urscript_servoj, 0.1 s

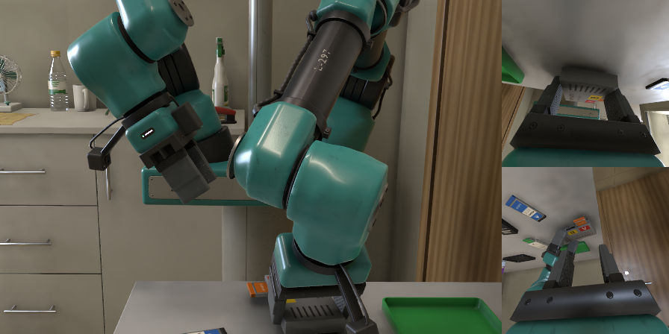R joints -12 39 106 24 32 -95, 577 -77 150, 4 55 -83, -100 7 0, 44. L joints -13 68 68 -5 76 -148, 662 64 28, -50 -10 -86, 18 -98 0, 69. Camera 1297 6 345, -97 -2 -23, -2 100 1
servoj([-0.2017, 0.6733, 1.8517, 0.4239, 0.5664, -1.6564]) # right
rq_move(137) # right
servoj([-0.2299, 1.1871, 1.1943, -0.0901, 1.3231, -2.5903]) # left
rq_move(67) # left

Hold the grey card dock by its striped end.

servoj([-0.2014, 0.6728, 1.8514, 0.4232, 0.5674, -1.6562]) # right
servoj([-0.2277, 1.1950, 1.1908, -0.0909, 1.3197, -2.5927]) # left
rq_move(94) # left
